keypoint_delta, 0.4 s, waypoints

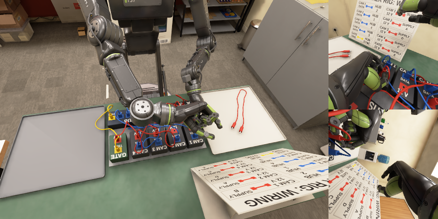R 171 408 209, 77 32 -55, 62 -22 75, 13, tips 15 27 124, 15 67 125, 6 43 74, -10 41 66, -22 39 59. L 145 562 300, -35 69 -63, -85 5 53, 2, tips 19 -34 108, 19 -56 109, 7 -45 62, -10 -43 56, -22 -42 51. Base. Camera 625, 4 82 56, 100 -5 0

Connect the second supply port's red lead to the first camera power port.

R501501499503499503497501496t500500500i500500500m500500500r500500500l500500500 L499511501504501501497502506t503471478i506528476m500500500r500500500l500500500 B500501500
